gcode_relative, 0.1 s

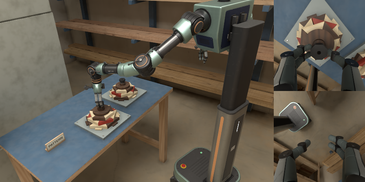R 361 -299 182, 0 0 -100, 86 -51 0, 48, tips 0 -33 146, 12 32 147, -12 32 147. L 415 658 151, 1 1 -100, 83 -56 0, 40, tips 0 29 145, 12 -28 147, -12 -28 146. Base. Camera -660 1133 883, 70 -50 -50, -61 -79 -6

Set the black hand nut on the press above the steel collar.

T1 G91 G1 X0.0 Y0.0 Z0.0 A0.0 B0.0 C0.0 S48.1
T2 G91 G1 X-1.1 Y-0.4 Z0.8 A0.1 B0.2 C-11.8 S25.1
T2 M100 (thumb) 0.0 1.9 0.9
T2 M100 (index) 0.0 -1.0 -0.2
T2 M100 (middle) 0.0 -1.2 0.7
